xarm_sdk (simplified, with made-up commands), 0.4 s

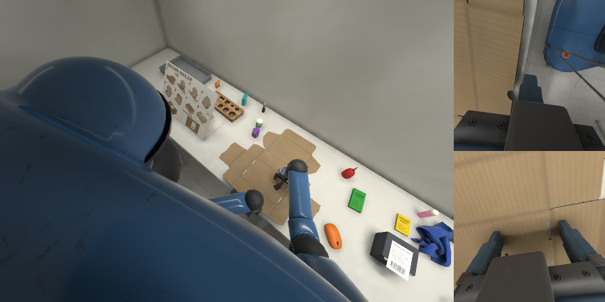R 507 24 16, 9 0 -100, -1 -100 0, 94. L 288 79 21, 11 0 -99, -99 0 -11, 0. Base. Camera 75 43 890, 37 33 -87, 66 -75 0
right.set_servo_cartesian([507.0, 24.0, 15.8, -179.9, -5.2, -0.5])
right.set_gripper_position(850)
left.set_servo_cartesian([288.0, 79.1, 20.5, -173.8, 0.2, -90.0])
left.set_gripper_position(0)
base.move(0.0, 0.0, 0.0)

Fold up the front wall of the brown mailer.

right.set_servo_cartesian([504.3, 22.5, 0.7, -179.9, -5.0, -0.1])
left.set_servo_cartesian([307.0, 84.1, 24.2, -166.2, -0.2, -90.0])
base.move(-0.1, 0.0, 0.0)
